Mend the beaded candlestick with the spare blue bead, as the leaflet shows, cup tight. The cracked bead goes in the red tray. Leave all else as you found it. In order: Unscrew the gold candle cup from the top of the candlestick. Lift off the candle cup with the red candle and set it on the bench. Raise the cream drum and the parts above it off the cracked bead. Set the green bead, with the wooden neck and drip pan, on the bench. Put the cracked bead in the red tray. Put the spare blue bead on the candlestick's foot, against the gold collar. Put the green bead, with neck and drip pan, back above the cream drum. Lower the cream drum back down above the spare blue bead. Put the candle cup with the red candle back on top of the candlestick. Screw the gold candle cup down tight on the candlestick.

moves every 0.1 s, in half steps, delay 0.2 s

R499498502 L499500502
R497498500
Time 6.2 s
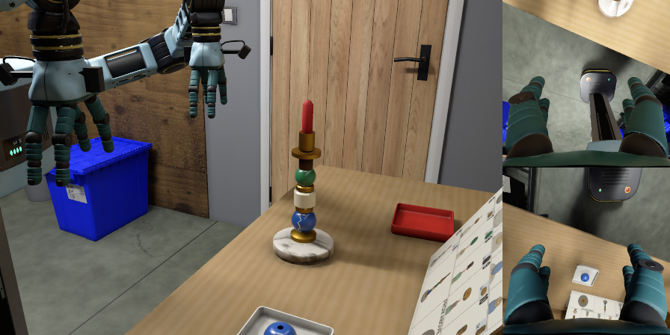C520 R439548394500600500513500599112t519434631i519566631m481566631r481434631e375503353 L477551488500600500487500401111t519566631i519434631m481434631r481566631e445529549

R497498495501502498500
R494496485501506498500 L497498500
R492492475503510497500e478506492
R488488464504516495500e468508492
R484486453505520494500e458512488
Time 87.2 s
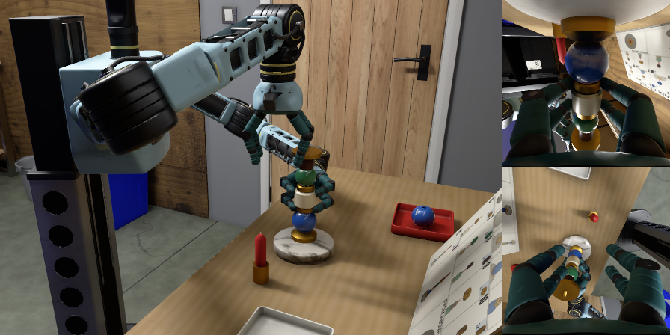C520 R510565438501600500402501520057t518463631i519536631m481537631r481462631e462529383 L526594459478500402598500478029t519524630i519479630m481474630r481527630e492582572

R472606471t500503500i500495500m500495500r500505500
R478582479i500499500m500498500r500502500
R483556486r500501500
R489530494
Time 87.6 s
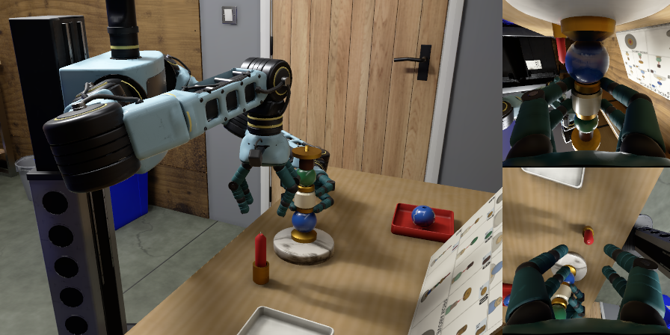C520 R505585431500600500402500520048t518468631i519532631m481532631r481467631e452539378 L526594459478500402598500478029t519524630i519479630m481474630r481527630e492582572

hold
hold
hold
R500512500t500503500i500496500m500497500r500503500
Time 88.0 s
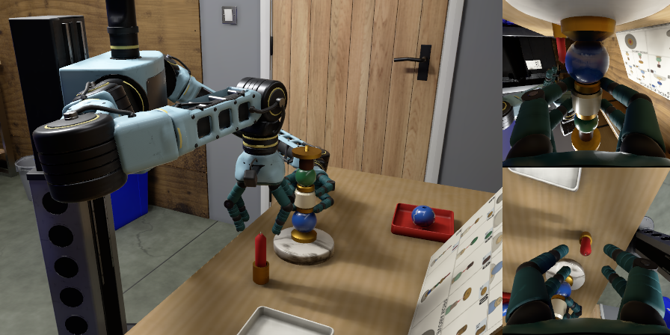C520 R503591430500600500402500520048t518468631i519532631m481532631r481468631e448542377 L526594459478500402598500478029t519524630i519479630m481474630r481527630e492582572

R498528499t500505500i500495500m500495500r500505500
R498556499i500495500
R497576500t500509500i500490500m500490500r500510500
R497588500t500502500i500496500m500497500r500503500
R497584500t500507498i500488497m500489497r500511497 Li500516494r500479494
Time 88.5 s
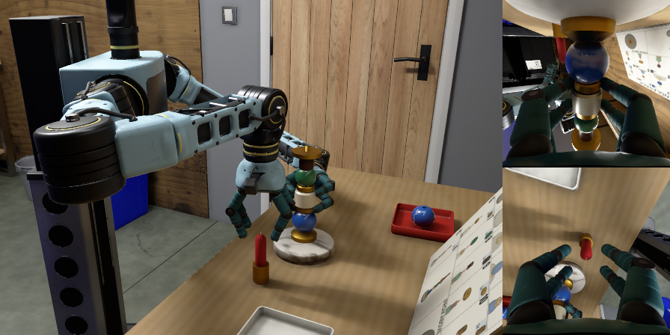C520 R503596429500600500402500520040t518472631i519528631m481528631r481471631e448543377 L526594459478500402598500478029t519524630i519479630m481474630r481527630e492582572

R497568500t500505500i500495500m500495500r500505500
R499548502t500504500i500496500
R499526502t500502501i500497501m500498501r500502501
Rt500504501i500496501m500496501r500503501
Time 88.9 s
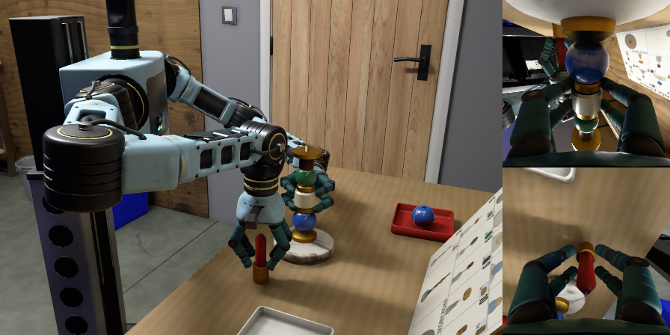C520 R503611429499600500402499520023t518479630i519519630m481519630r481480630e449545377 L526594459478500402598500478029t519524630i519479630m481474630r481527630e492582572

Ri500496500m500496500r500504500
Rt500505500i500495500m500495500r500504500
Rt500506500i500495500m500495500r500505500
Rt500505500m500495500r500505500
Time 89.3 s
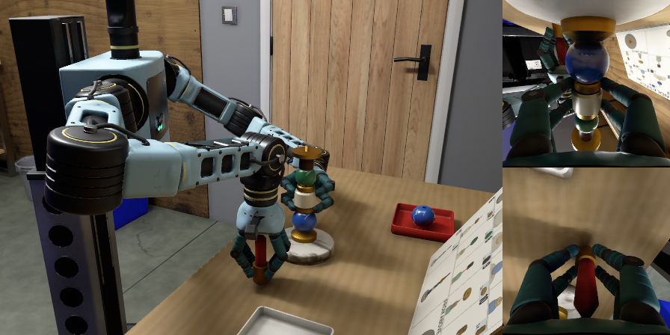C520 R503614429500600500402500520015t518483631i519515631m481516631r481483631e449546377 L526594459478500402598500478029t519524630i519479630m481474630r481527630e492582572

R499500502r500505500
Rt500505498i500493497m500493497r500507497
Rt500510495i500484493m500485493r500515493
R499496502t500511494i500482491m500482491r500517491
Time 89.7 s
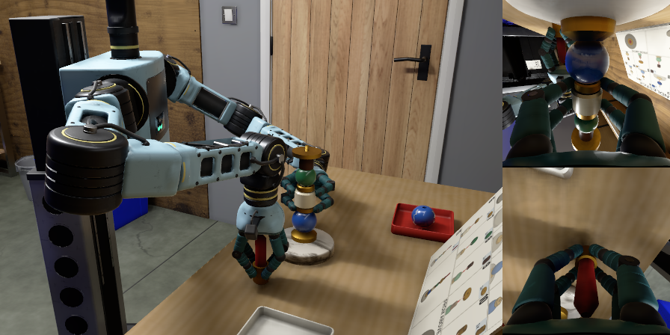C520 R503614429500600500402500520007t519488632i519512631m481513632r481487631e449546377 L526594459478500402598500478029t519524630i519479630m481474630r481527630e492582572

R499486502500498500500t500509496i500486493m500485493r500513494
R499470502500496500500i500487494m500487494r500513494
R499442502500490500500t499509497i500485493m500485493r500516493
R500414503500484500500
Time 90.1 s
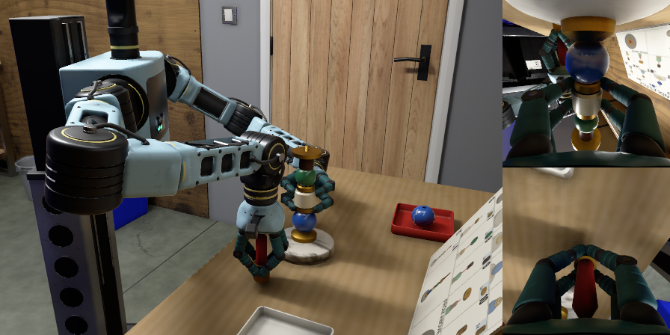C520 R503614429500600500402500520000t519493629i519506629m481507629r481491629e449546377 L526594459478500402598500478029t519524630i519479630m481474630r481527630e492582572

R504386508500476500500t499509496i500484492m500485492r500517492
R507372514500466500500t499507496i500487493m500487493r500515493
R513364521500458500500t499504498i500491496m500491496r500510496
R517362527500454500500t499502499i500494497m500494497r500507497
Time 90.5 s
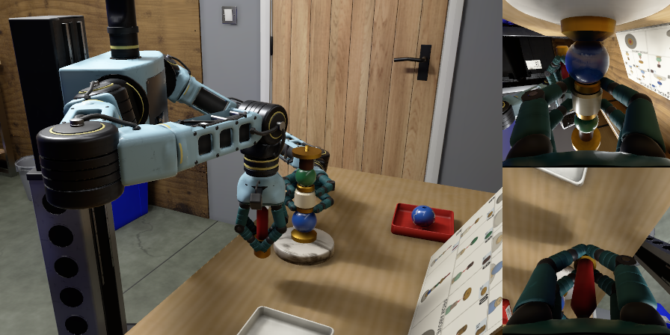C520 R504600429500600500401500511000t520494629i519505629m481506629r481491630e448544377 L526594459478500402598500478029t519524630i519479630m481474630r481527630e492582572

R520362529499450502500t499501500i500496498m500496499r500506498e555448522
R521364531499450502500i500497498m500497499r500505498
R526376537499450502500t499501500i500497499r500504499
R534392546500448500500t499500500i500498499m500498499r500503499
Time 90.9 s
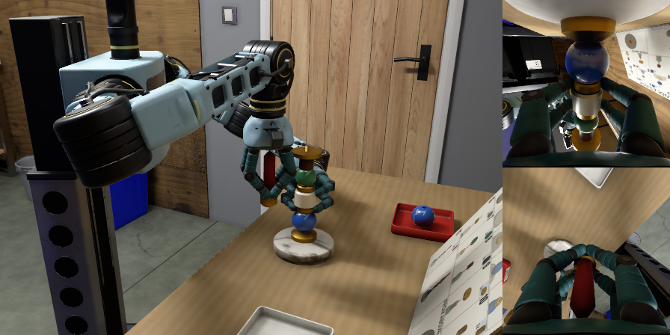C520 R507577433501600500401501485000t520493629i519506630m481507629r481491630e455538379 L526594459478500402598500478029t519524630i519479630m481474630r481527630e492582572

R549424566500448500500i500499499
R562452582500448500500t499499500i500499500m500499500r500502499
R567478589500450500500i500499500m500500501
R565492585501456498500m500499500r500501500e572474567
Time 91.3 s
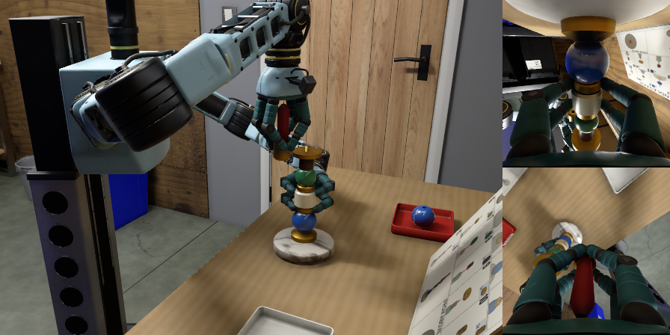C520 R513557441500600500411500455000t520493630i519507630m481507630r481490630e467528386 L526594459478500402598500478029t519524630i519479630m481474630r481527630e492582572

R549500566501468498500
R533500545501478498500m500499499
R517500524i500500499 L497498500
Ri500501500m500501500
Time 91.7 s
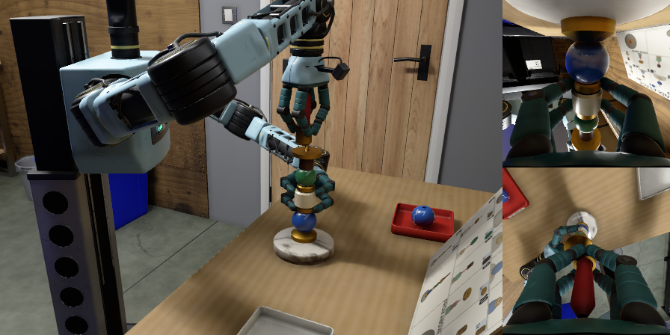C520 R524555455499600500426499433000t520492630i519507630m481507630r481489631e480523398 L526594459478500402598500478029t519524630i519479630m481474630r481527630e492582572

hold
Rt499501500i500498499m500498499r500503498
Rt499502500i500496499m500496499r500505498
R496500502
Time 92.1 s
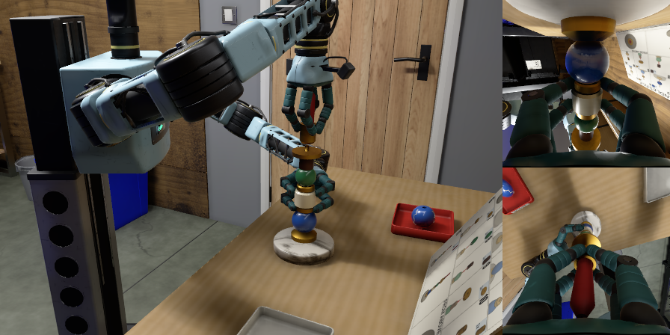C520 R526555458500600500429500429000t520492630i519508630m481508630r481490631e482523400 L526594459478500402598500478029t519524630i519479630m481474630r481527630e492582572

R497504500i500497499m500497499r500504499 L497500500
R497510500t499500500i500498499m500498499r500503499
R497516500i500499499m500499499r500502499 L497502500
R497516500t499499500
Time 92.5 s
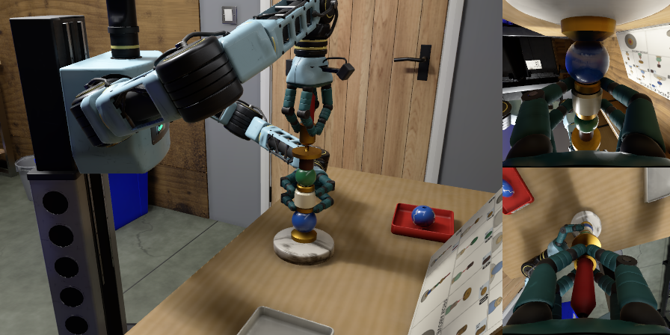C520 R526555458500600500429500429000t520493630i519507630m481507630r481490631e482523400 L526594459478500402598500478029t519524630i519479630m481474630r481527630e492582572

R497510500i500501500m500501500r500501500
hold
hold
R499500502500546500500
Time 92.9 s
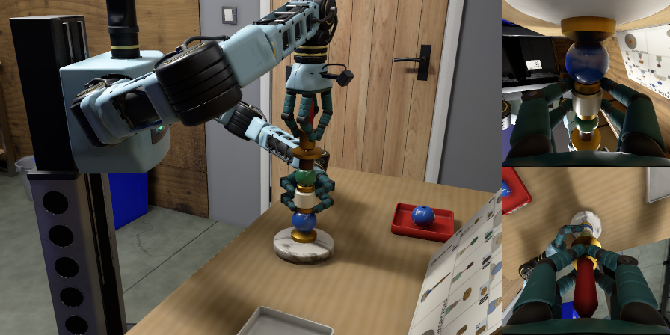C520 R526558458500600500429500429000t520492630i519508630m481508630r481490631e482524399 L526594459478500402598500478029t519524630i519479630m481474630r481527630e492582572

R499500502500592500500e496490502
R497500500500626500500
R497500500500634500500
R497500500500636500500e494486501
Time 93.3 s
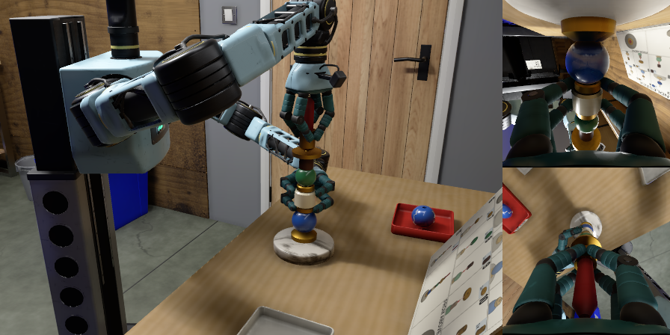C520 R526558458500600500415500448000t520492630i519508630m481509630r481491631e482524399 L526594459478500402598500478029t519524630i519479630m481474630r481527630e492582572

R497500500500634500500m500499500
R498500499500636500500i500499500e495482503
R498500499499636502500
R498500499499636502500e493482505
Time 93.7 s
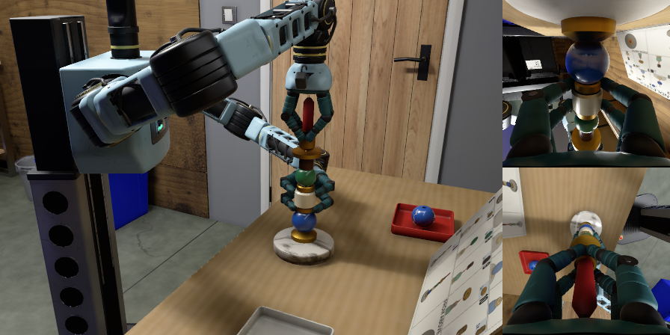C520 R526558458500600501407500537000t519492630i519508630m481508630r481490631e480521399 L526594459478500402598500478029t519524630i519479630m481474630r481527630e492582572

R498500499500634500500
R497500497500636500500i500501500
R497500497500636500500e493484502
R497500497500636500500m500499500
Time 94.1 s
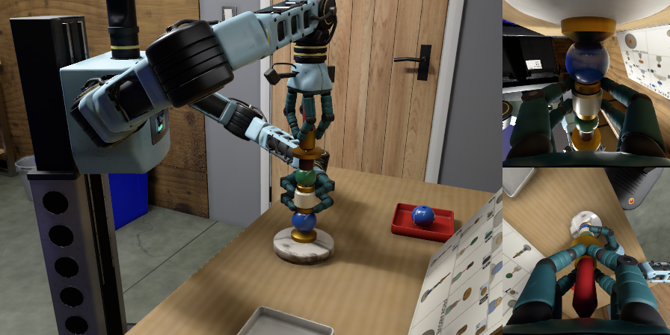C520 R526558458500600500455500589000t519492630i519508630m481509631r481491631e479518400 L526594459478500402598500478029t519525630i519479630m481474630r481527630e492582572

R496500499500636500500t499499501r500499500e491480505
R496500499500636500500m500499500
R496500499500636500500
R497500500500634500500e492480506 L499502502
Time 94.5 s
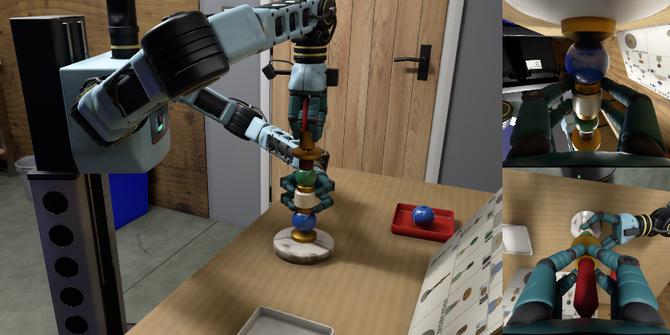C520 R526558458500600500546500589001t519492630i519509630m481509631r481491630e478515400 L526594459478500402598500478029t519524630i519479630m481474630r481527630e492582572

R497500500500634500500
R497500500500636500500
R497500500500636500500e489480507
R497500500501636498500
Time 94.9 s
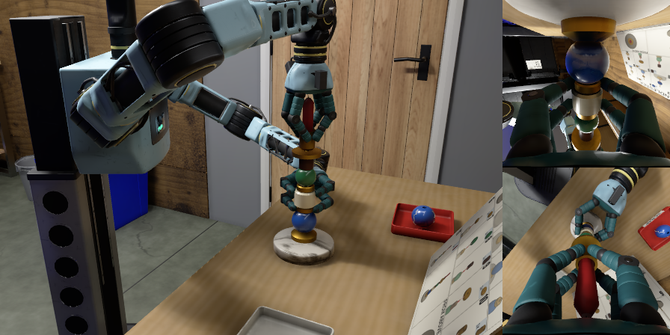C520 R526558458500600500596500526002t519491631i519510631m481510631r481490630e476512401 L526594459478500402598500478029t519524630i519479630m481474630r481527630e492582572

R497500500501636498500e488476508
R497500500500636500500
R497500500500636500500e488476511
R497500500500636500500
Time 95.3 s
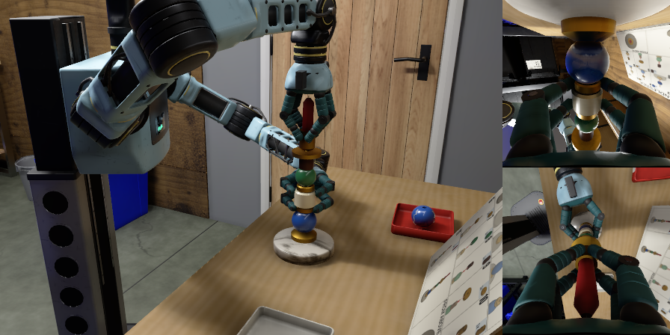C520 R526558458500600500584500446002t519491631i519510631m481510631r481490631e474508402 L526594459478500402598500478029t519524630i519479630m481474630r481527630e492582572

R496500499500636500500e486474514
R497500500500634500500
R497500500500628500500m500500499
R497500500500588500500t499498500i500502501m500502500r500498501
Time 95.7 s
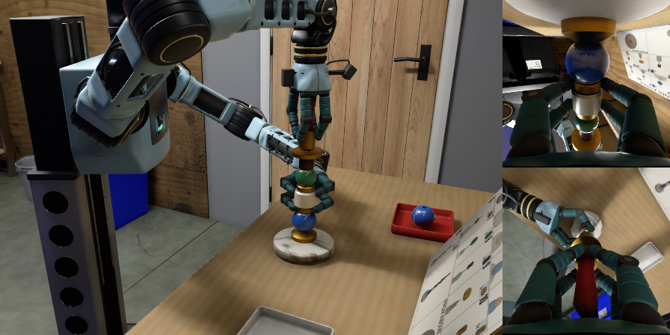C520 R526558458500600500516500401002t519491631i519509630m481509631r481490631e472504404 L526594459478500402598500478029t519524630i519479630m481474630r481527630e492582572

R497500500498538499500t499494500i500506501m500506500r500495500
R497500500498466499500t500492500i500509501m500508501r500493501e503502500
R496500502500412500500t500492500i500509500m500508500r500493500
R497500503500378500500t500495500i500506500m500505500r500494500
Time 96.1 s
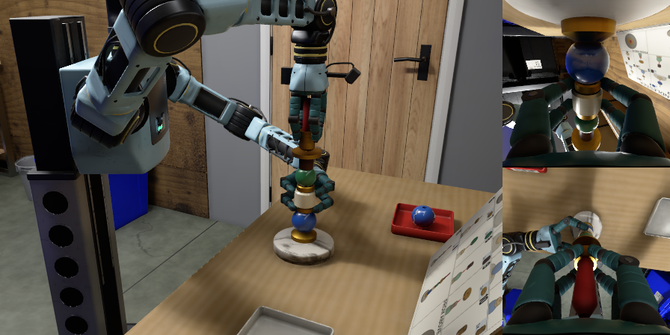C520 R526558458500600500469500405005t519489631i519510631m481511631r481489631e470501405 L526594459478500402598500478029t519524630i519479630m481474630r481527630e492582572

R499500502500366500500t500498500i500502500m500502500r500497500e517526488
R500498500500364500500r500499500
R498498499500364500500t500501500e513522490
R497500500500364500500
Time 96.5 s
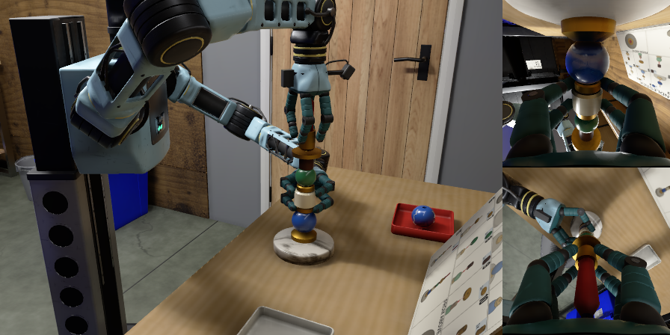C520 R526558458500600500541500409021t519481631i519518631m481518631r481481631e472505403 L526594459478500402598500478029t519524630i519479630m481474630r481527630e492582572

R497500500500364500500
R499500502500364500500e512522495
R499500502500364500500
R499500502500366500500
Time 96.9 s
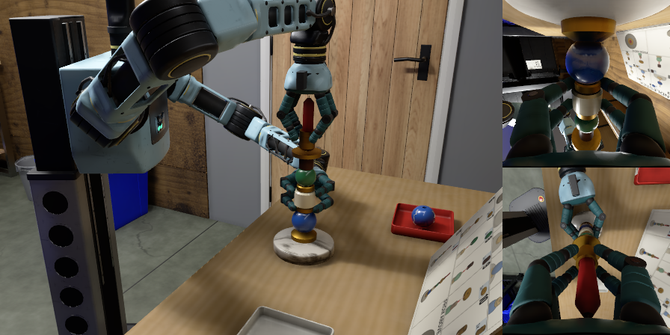C520 R526558458500600500592500460020t519482631i519518631m481518631r481481631e474509401 L526594459478500402598500478029t519525630i519479630m481474630r481527630e492582572

R497500500500366500500e511518496
R499500502500364500500
R499498502500364500500
R499500502499364502500e511516499
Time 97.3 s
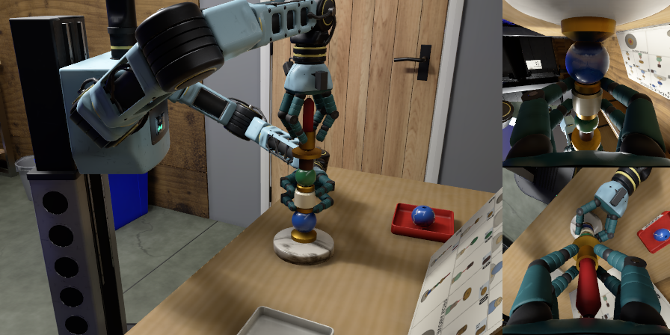C520 R526558458500600501587499550020t519482631i519518631m481518631r481481631e476513400 L526594459478500402598500478029t519524630i519479630m481474630r481527630e492582572

R499500502500364500500
R497500500498364499500
R497498500500364500500e508516499
R499498502498364499500
